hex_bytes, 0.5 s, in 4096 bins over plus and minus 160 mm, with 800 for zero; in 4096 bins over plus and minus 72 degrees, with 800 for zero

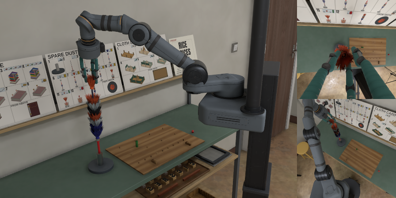R -296 386 1370, -9 94 33, 12 -32 94, 43. Base. Camera 888, -1 35 94, 100 4 0

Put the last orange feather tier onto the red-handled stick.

7F87EA83D800800800B60800800800
